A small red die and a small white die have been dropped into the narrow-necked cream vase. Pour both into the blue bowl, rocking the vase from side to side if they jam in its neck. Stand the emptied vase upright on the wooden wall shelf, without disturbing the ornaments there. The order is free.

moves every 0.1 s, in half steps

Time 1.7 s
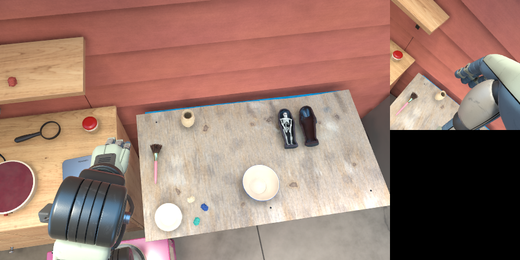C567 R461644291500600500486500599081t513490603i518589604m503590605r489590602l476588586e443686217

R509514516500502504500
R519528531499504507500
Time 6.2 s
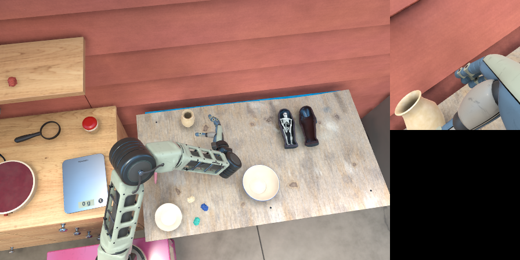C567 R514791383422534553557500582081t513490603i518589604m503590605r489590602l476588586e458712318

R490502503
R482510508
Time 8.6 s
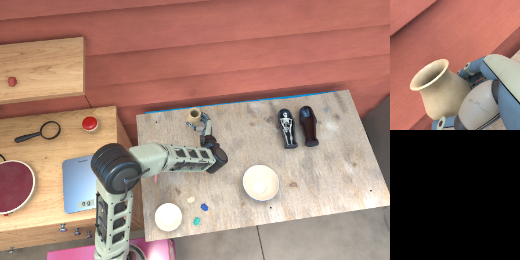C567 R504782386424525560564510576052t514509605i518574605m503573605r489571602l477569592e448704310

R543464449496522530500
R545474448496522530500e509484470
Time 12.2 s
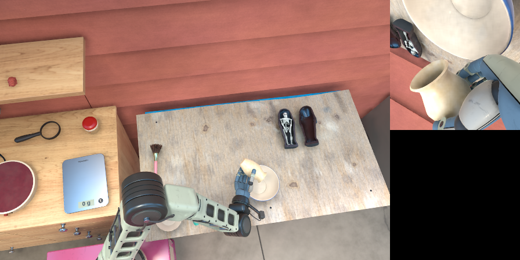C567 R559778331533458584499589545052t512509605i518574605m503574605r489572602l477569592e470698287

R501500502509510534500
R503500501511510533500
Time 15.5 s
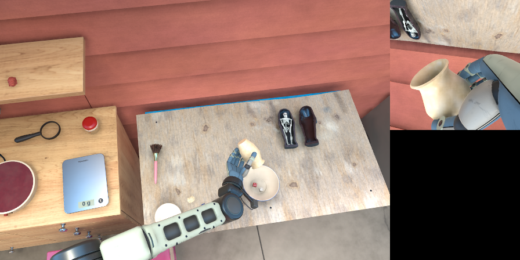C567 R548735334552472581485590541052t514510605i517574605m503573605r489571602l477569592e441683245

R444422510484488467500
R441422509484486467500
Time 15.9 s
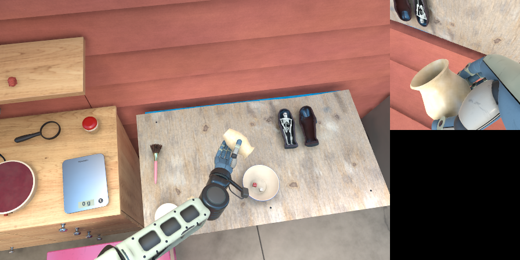C567 R535718337536471589505595529052t513510605i517574605m503573605r489572602l477569592e433684230

R434426513487486468500
R434428513487486468500
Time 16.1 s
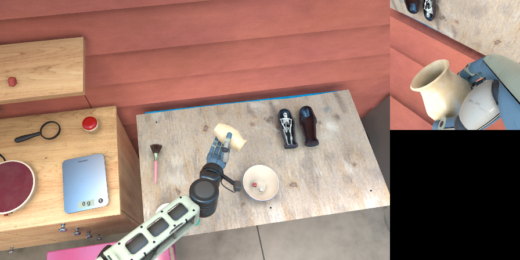C567 R527711339528472592515596525052t512510605i517574605m503574605r490572602l477569592e430685224

R433430514486486467500
R430430513486486467500
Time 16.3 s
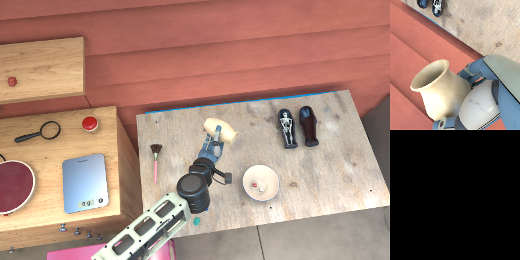C567 R519703340520474594526594521052t512510604i517574605m503574605r490572602l477569592e426685221

R428434514489486467500
R427436517489486467500
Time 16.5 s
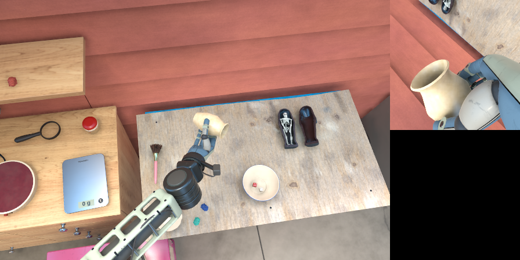C567 R511696342512476596536591518052t512510604i517574605m503574605r490572602l477569592e423686218

R427438517489486467500r501492499
R427442517489486467500
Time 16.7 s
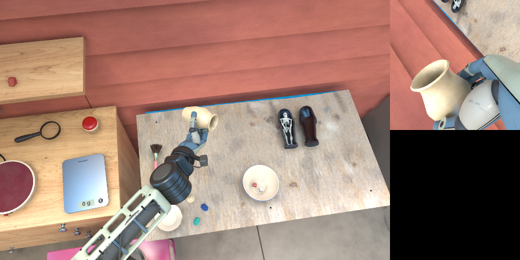C567 R503690344504480598547587516052t512510604i517574605m503574605r489572602l477569592e419687217

R425444516489486467500
R426446518489486467500
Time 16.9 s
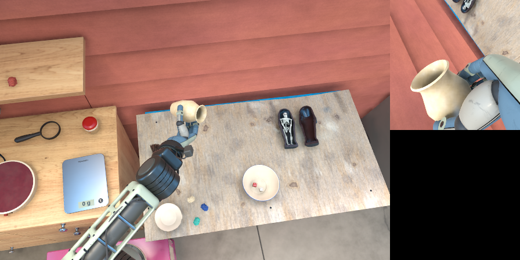C567 R495685347497484599557581515052t512510604i517574605m503574605r489572602l477569592e416687216

R426448518489486467500
R424450519490486465500
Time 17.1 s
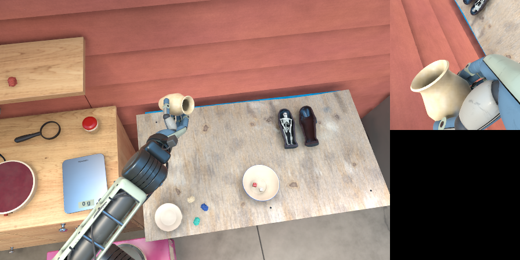C567 R486679349490490599566574515052t512510604i517574605m503574605r489572602l477569592e414688215

R424452519490486465500
R426456518491486466500
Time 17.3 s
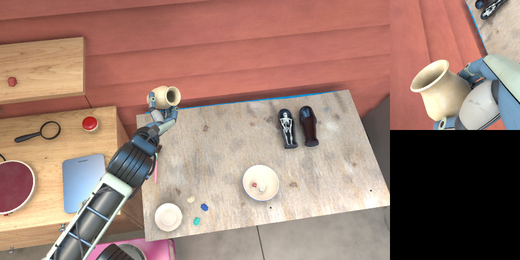C567 R478675351484495599574565515052t512510604i517574605m503574605r489572602l477569592e412688215

R426460518491486466500
R425462521491486466500
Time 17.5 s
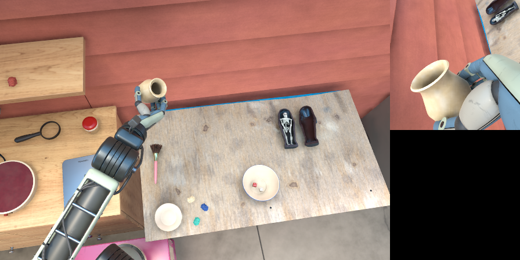C567 R469671354478502598581556517052t512510604i517574605m503574605r489572602l477569592e410689215

R425464521492486465500
R425466521492486465500
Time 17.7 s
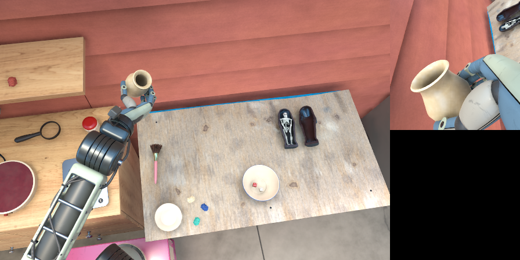C567 R461667356474508596587545520052t512510604i517574605m503574605r489572602l477569592e409689216

R423470522492488465500
R419472524492488465500
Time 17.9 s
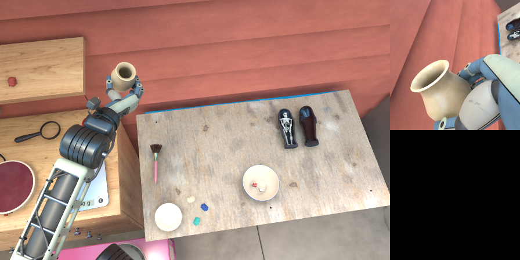C567 R452665359471515595591534522052t511510604i517574605m503574605r489572602l477569592e408689217

R412474523492488465500
R405476527492488465500
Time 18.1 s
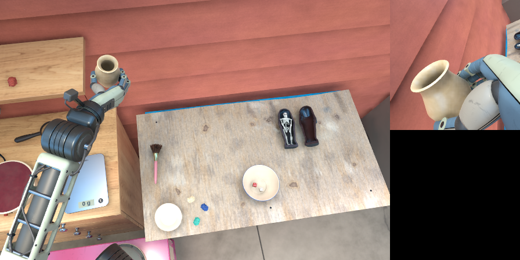C567 R442662362470522593594522526052t511510604i517574605m503574605r489572602l477569592e406689218

R400480530493488467500
R397486532495490471500
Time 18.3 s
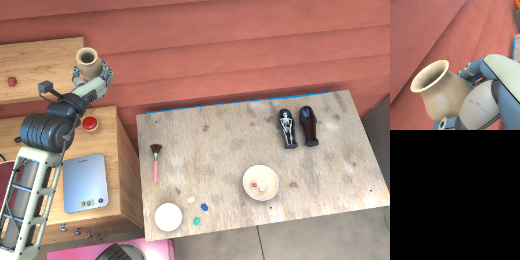C567 R431661365469528591595511529052t511510604i517574605m503574605r489572602l477569592e404689220

R395496533496492477500
R397504532498494483500
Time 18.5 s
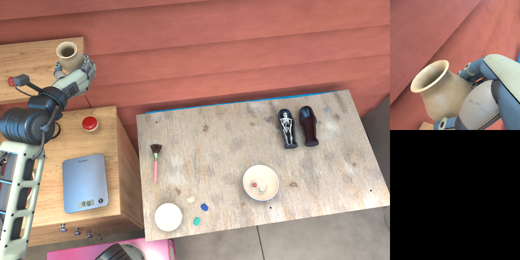C567 R419661369469532590595504531052t511510604i517574605m503574605r489572602l477569592e401689222

R404514530
R412524528
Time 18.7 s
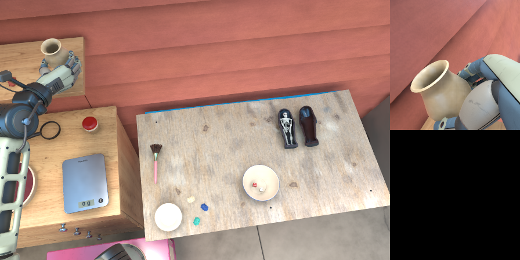C567 R409664373469533589595502532052t511509604i517574605m503574605r489572602l477569592e397690225

R430528522
R450530516
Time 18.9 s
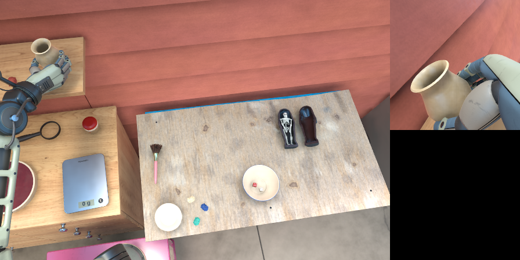C567 R402667375469532589595502532052t511509604i517574605m503574605r489572602l477569592e393691227

R472526506t504544484i500472496
R485520501
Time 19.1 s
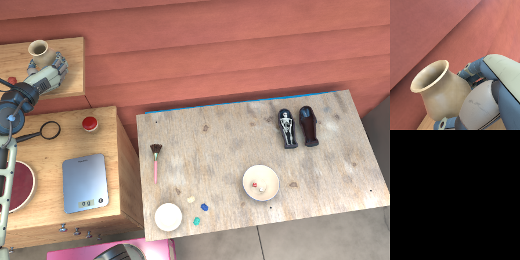C567 R400670376469532589595502532052t511509604i517574605m503574605r489572602l477569592e391692227

hold
R499500498499500498500
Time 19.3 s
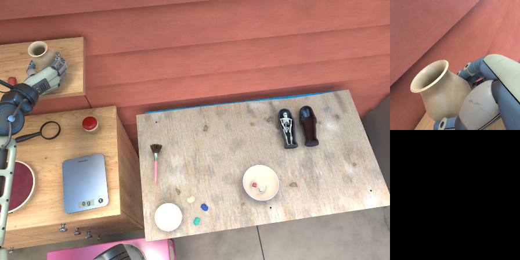C567 R399671376469533589595502532052t511509604i517574606m503574605r489572602l477569592e390692227

hold
hold
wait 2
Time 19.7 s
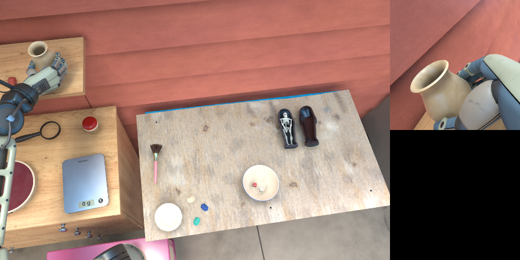C567 R399671376469533589595502532052t511509604i517574606m503574605r489572602l477569592e390692227

R504498498
hold
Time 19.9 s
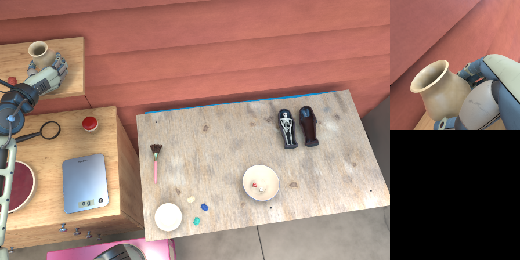C567 R399671376469533589595502532052t511509604i517574606m503574605r489572602l477569592e390692227

R503498496
Rt505544483r501492500
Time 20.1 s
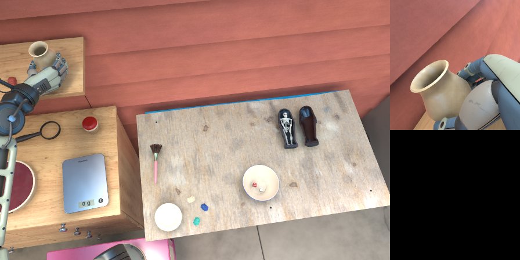C567 R399671376469533589595502532052t511509604i517574606m503574605r489572602l477569592e390692227

hold
hold
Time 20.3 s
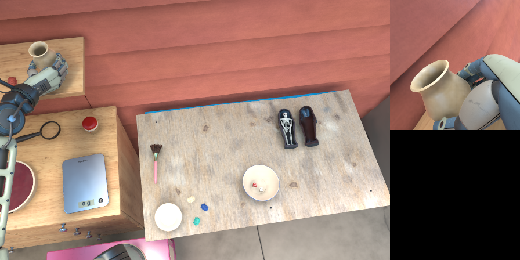C567 R399671376469533589595502532052t512509604i517574606m503573605r489572602l477569592e390692227

R501500497
R501504497
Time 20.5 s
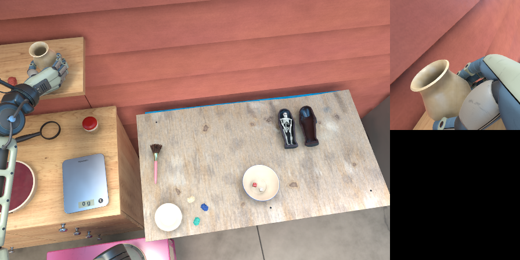C567 R399672376469533589595502532052t512509604i517574606m503573605r489572602l477569592e390692227

R501508497
R501510497
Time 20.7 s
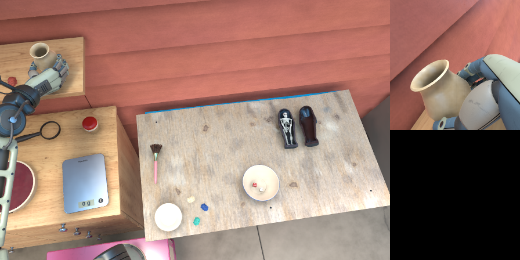C567 R399673376469533589595502532052t512509604i517574606m503573605r489572602l477569592e390692227

R502510499
R501508497
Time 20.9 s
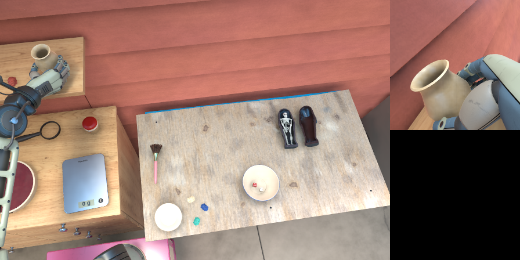C567 R400674376469533589595502532052t512509604i517574606m503573605r489572602l477569592e389693226

R501508497
R501510497
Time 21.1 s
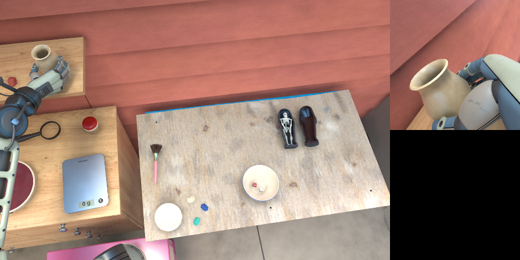C567 R399675376469533589595501532052t514509604i518574606m504573605r490571603l477569592e389693226

R501496497
hold
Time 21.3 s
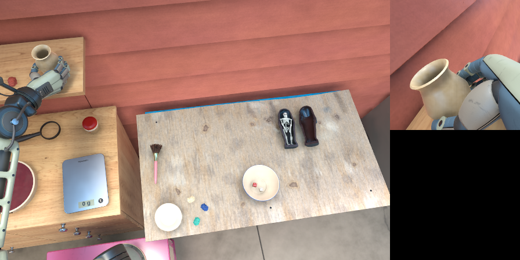C567 R399674376469533589595501532052t514509604i517574606m503573605r489571603l477569592e389693226

hold
hold
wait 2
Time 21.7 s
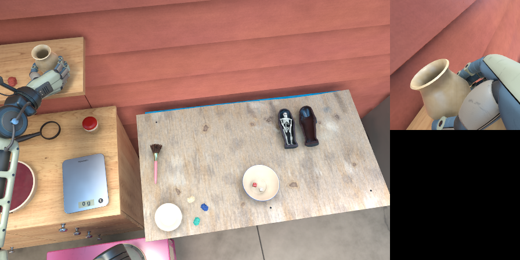C567 R399674376469533589595502532052t514509604i517574606m503573605r489571603l477569592e389693226

R502500499t501535491i500479498m500488498r501495499
Rt500512499i500493500m500496500r500498500
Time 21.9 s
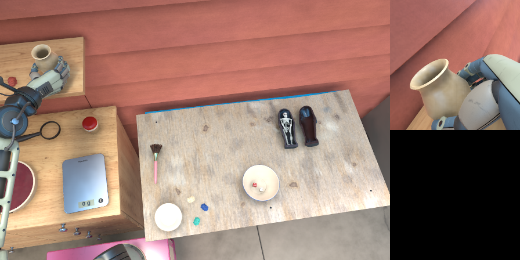C567 R399675376469533589595501532052t514509604i518574606m503573605r489571602l477569592e389693226

Rt500499500i500501500m500501500r500501500l500501500
Rt500498500i499502500m500502500r500502500l500503500
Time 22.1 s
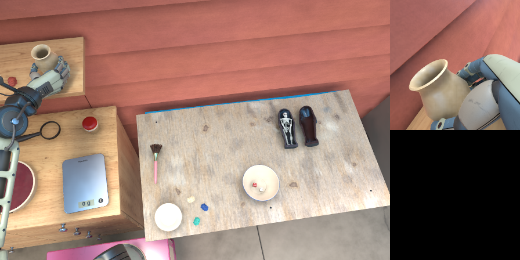C567 R399675376469533589595501532055t514507604i518575606m503574606r489572602l477570592e389693226

Rt500498499i499504500m500504500r500504500
Rt500497499i500504500m500505500r500505500l500504500
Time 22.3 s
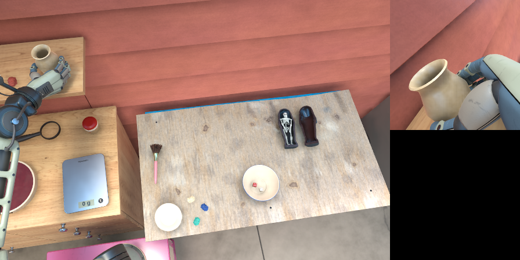C567 R399675376469533589595502532059t514506604i517577606m503576606r489574602l477572592e389693226

Rt499486499i500511500m500511500r500511500l500508498
Rt499489500m500508500r500508500l500508498
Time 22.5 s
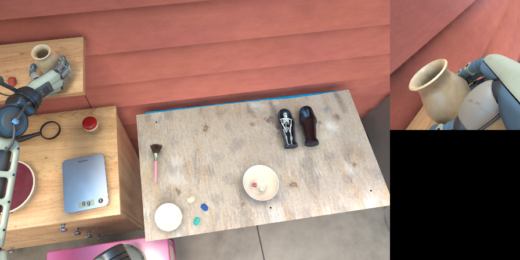C567 R400675376469533589595502532072t514499604i517583605m503583606r489580603l477577591e389693226

Rt499493501i500504500m500503500r500504500
Rt499497501i500502500m500501500r500504500l500505498
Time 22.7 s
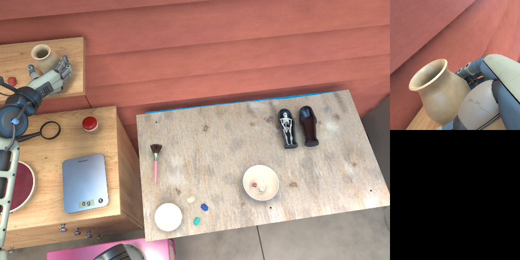C567 R400675376469533589595502532078t513494604i517586605m503584606r489582603l477581589e389693226

R502498492t500495499i500503499m500505499r500507500l500507496
R504496486
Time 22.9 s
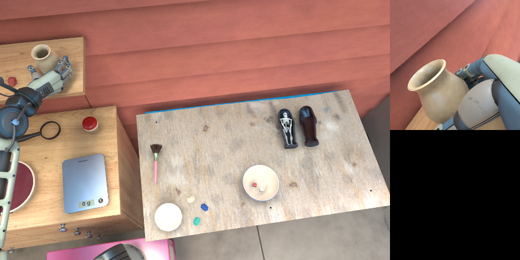C567 R400675375469533589595502532081t513491604i517587605m503587605r489587603l477584588e389693226

R507494476t500497499m500504500
R512492464
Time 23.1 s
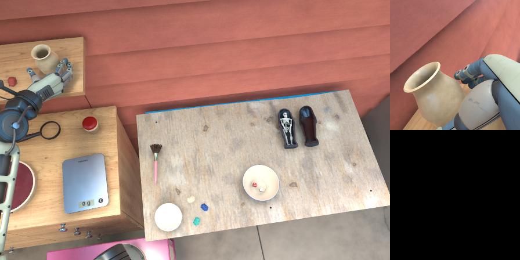C567 R401674373469533589595501532081t513490603i517586605m503589605r489589603l477585587e389693224

R515488453
R520486445
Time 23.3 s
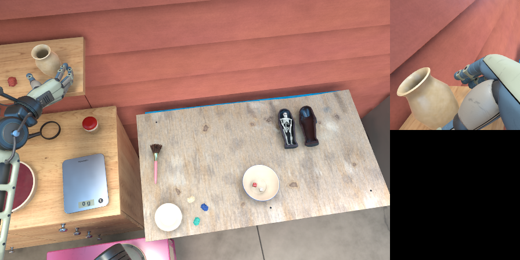C567 R402673367469533589595501532081t513490603i517586605m503590605r489589603l477585587e390694219

R524482436
R523480430
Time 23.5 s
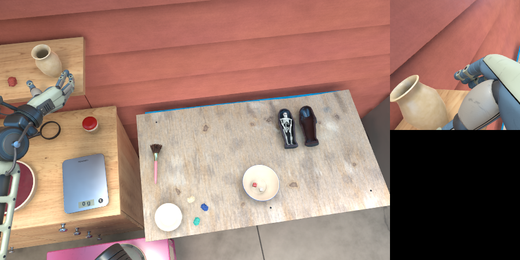C567 R405671360469533589595502532081t513490603i517586605m503590605r489589603l477585587e391695214

R522480436
R518480446
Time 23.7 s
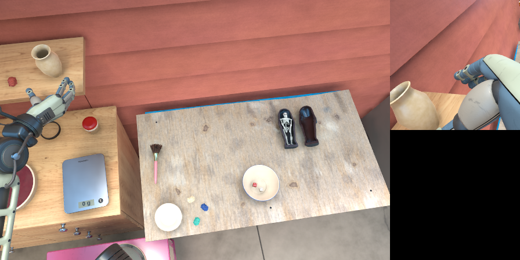C567 R407669355469533589595501532081t513490603i517586605m503590605r489589603l477585587e392696208

R516486462
R509490475
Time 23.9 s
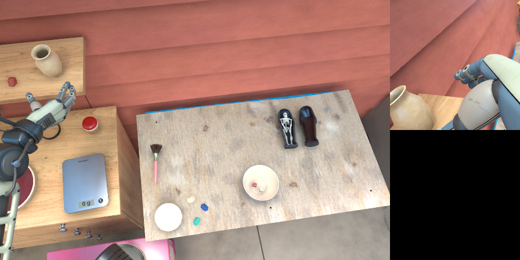C567 R408668350469533589595502532081t513490603i517586605m503590605r489589603l477585587e393697205

R505494488
hold
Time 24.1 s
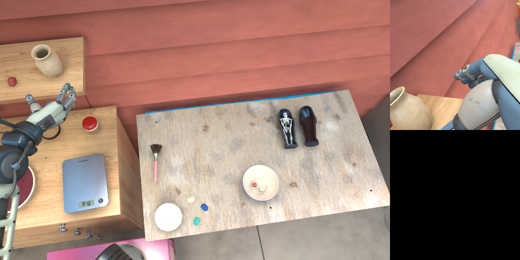C567 R409667349469533589595501532081t513490603i517586605m503590605r489589603l477585587e393698204

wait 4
R499500498
hold
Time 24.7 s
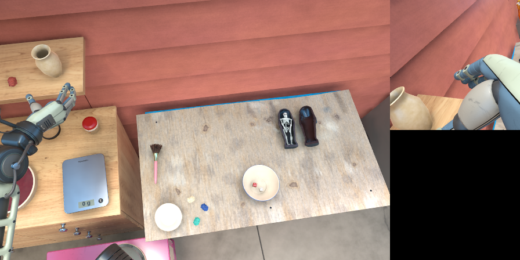C567 R409667349469533589595502532081t513490603i517586605m503590605r489589603l477585587e393698204

hold
hold
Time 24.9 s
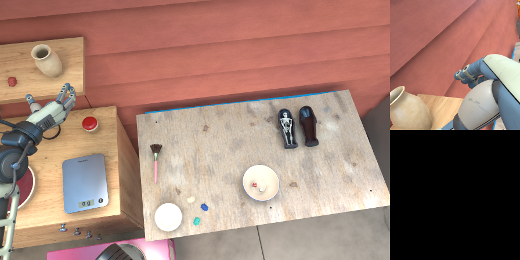C567 R409668349469533589595502532081t513490603i517586605m503590605r489589603l477585587e393698204

hold
hold
